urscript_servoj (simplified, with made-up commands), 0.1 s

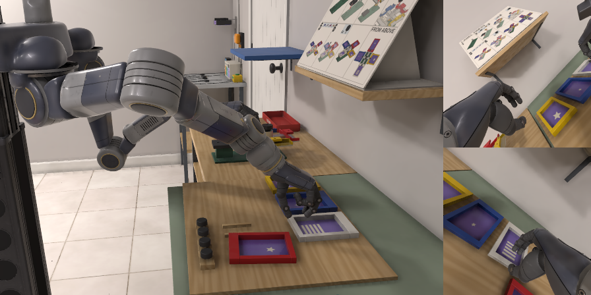R joints 41 98 -120 87 57 -38 73, 606 -219 59, 6 0 -100, 100 -2 6, 27, tips 15 26 125, 23 68 126, 6 68 125, -10 40 66, -22 39 59. L joints 44 20 -57 114 12 -48 1, 562 118 162, 63 -11 -77, -72 29 -63, 27, tips 15 -26 124, 24 -68 125, 6 -68 125, -10 -40 66, -22 -39 60. Torso joints 534. Base. Camera 308 -1107 517, 13 94 -31, 99 -14 -2
right: servoj([0.7125, 1.7173, -2.0892, 1.5124, 0.9865, -0.6598, 1.2679])
right: rq_move(184)
right: set_thumb([0.015, 0.026, 0.125])
right: set_index([0.023, 0.068, 0.126])
right: set_middle([0.006, 0.068, 0.125])
right: set_ring([-0.010, 0.040, 0.066])
right: set_little([-0.022, 0.039, 0.059])
left: servoj([0.7754, 0.3508, -0.9916, 1.9958, 0.2096, -0.8359, 0.0172])
left: rq_move(183)
left: set_thumb([0.015, -0.026, 0.124])
left: set_index([0.024, -0.068, 0.125])
left: set_middle([0.006, -0.068, 0.125])
left: set_ring([-0.010, -0.040, 0.066])
left: set_little([-0.022, -0.039, 0.060])
set_torso([0.534])
set_base([0.000, 0.000, 0.0000])

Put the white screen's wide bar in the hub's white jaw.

right: servoj([0.7103, 1.7091, -2.0914, 1.5045, 0.9810, -0.6569, 1.2673])
right: set_ring([-0.010, 0.040, 0.067])
right: set_little([-0.021, 0.039, 0.059])
left: rq_move(184)
left: set_little([-0.021, -0.039, 0.060])
set_base([0.000, 0.000, -0.0002])
